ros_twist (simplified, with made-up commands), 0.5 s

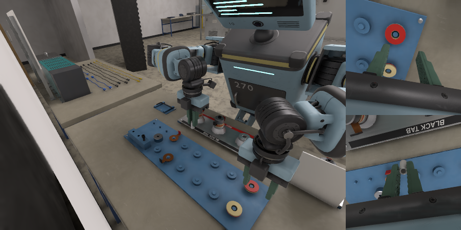R 477 -64 964, -1 -1 -100, 2 100 -1, 13. L 559 227 938, -1 0 -100, 1 100 0, 48. Base. Camera 882 293 1347, -55 -64 -54, -72 69 -7

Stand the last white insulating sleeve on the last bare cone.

right_twist: {linear: {x: -0.099, y: 0.222, z: 0.001}, angular: {x: 0.00, y: 0.00, z: 0.00}}
right_gripper: {position: 0.009}
left_twist: {linear: {x: 0.000, y: 0.000, z: 0.000}, angular: {x: 0.00, y: 0.00, z: 0.00}}
left_gripper: {position: 0.048}
cmd_vel: {linear: {x: 0.000, y: 0.000}, angular: {z: 0.000}}
